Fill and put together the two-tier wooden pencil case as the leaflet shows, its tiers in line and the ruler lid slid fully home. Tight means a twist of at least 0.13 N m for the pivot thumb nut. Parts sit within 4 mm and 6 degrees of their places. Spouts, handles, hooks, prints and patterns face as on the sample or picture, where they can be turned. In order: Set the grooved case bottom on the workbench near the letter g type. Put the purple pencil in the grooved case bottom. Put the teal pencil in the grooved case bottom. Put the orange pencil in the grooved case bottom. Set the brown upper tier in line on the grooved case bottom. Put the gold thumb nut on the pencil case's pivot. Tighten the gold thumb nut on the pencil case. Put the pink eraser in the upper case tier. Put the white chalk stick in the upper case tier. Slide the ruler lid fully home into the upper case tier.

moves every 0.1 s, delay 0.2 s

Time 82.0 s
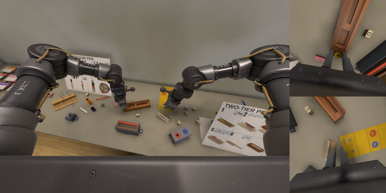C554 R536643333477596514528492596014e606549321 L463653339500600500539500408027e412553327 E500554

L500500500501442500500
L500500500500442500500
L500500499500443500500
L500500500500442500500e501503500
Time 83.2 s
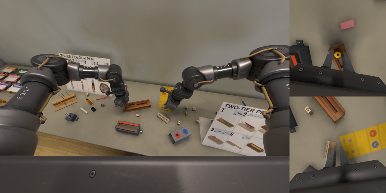C554 R536644333477596514528492596014e607549321 L463654339500600500527500596027e410560326 E500554

L500500500500442500500e500499500
L500500500500442500500e500500500
L500500500500442500500
L500500500500442500500e500500500
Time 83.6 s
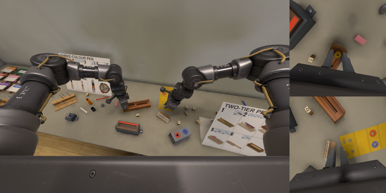C554 R536643333477596514528492596014e607549321 L463653339500600500448500586027e410559326 E500554

L500500500500455499473
L500500499500476500500
L500501499500493500500e500499500
hold
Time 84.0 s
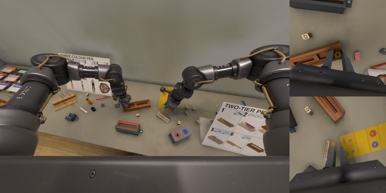C554 R536643333477596514528492596014e607549321 L463653339500600500403500526027e410560325 E500554

L500501500500513500500
L500502500500534500500
L500503500500551500500
L500504500500558500500e504491502
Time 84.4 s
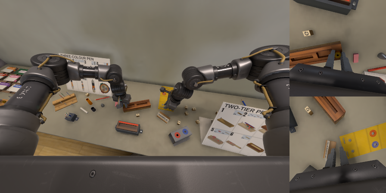C554 R536644333477596514528492596014e607549321 L463654339500600500403500525019e410559326 E500554

L500504500500558500500e507490503
L500504500500558500500e507489503
L500504500500558500500
L500504500500558500500
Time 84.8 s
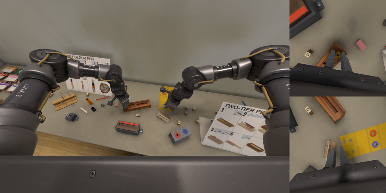C554 R536644333477596514528492596014e607549321 L463654340500600500456500590019e412554327 E500554

L500504500500559500500
L500504500500559500500e508490503
L500504500500558500500e509489502
L500504500500559500500
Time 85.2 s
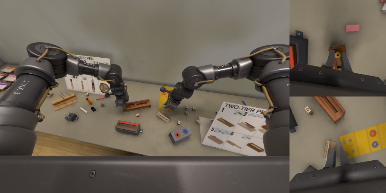C554 R536643333477596514528492596014e607549321 L463653340500600500535500594019e414549328 E500554

Re500501500 L500504500500558500500e503500501
Re500502500 L500504500500559500500e503501501
L500504500500558500500e502504500
L500504499500558500500e502503500
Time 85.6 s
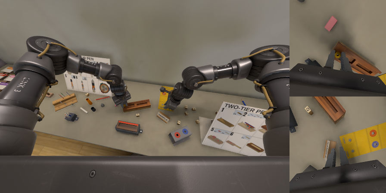C554 R536643333477596514528492596014e607550321 L463653340500600500593500538019e416547328 E500554

Re500499500 L500504499500558500500e501503500
L500504499500559500500e501504500
Re500498500 L500504500500558500500e502501500
L500504500500558500500e500503501
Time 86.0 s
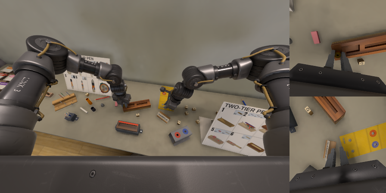C554 R536643333477596514528492596014e607549321 L463653340500600500595500467019e416546328 E500554

L500504500500559500500e500502501
L500504500500559500500e499506500
L499504500500558500500e500503500
L499504500500558500500e499504500
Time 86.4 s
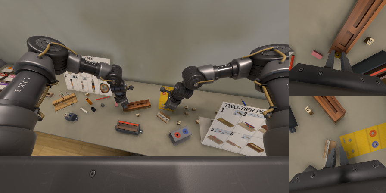C554 R536643333477596515528492596014e606549321 L463654340500600500540500409019e416547328 E500554

L499504500500558500500e500501501
L499503500500558500500e502496501
L500502500500559500500
L500501500500559500500
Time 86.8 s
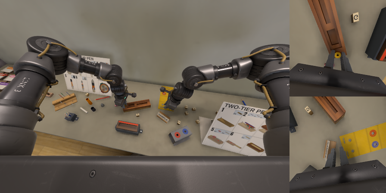C554 R536643333477596514528492596014e606549321 L463654339500600500461500408019e416547328 E500554

L500501500500546500500
L500501500500524500500
hold
hold
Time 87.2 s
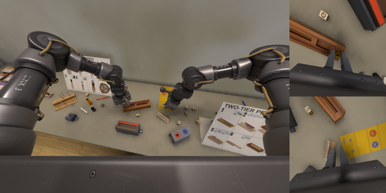C554 R536644333477596514528492596014e606549321 L463654339500600500408500460019e419543328 E500554

hold
L500501500500500500510
L500501500500500500508
hold
hold
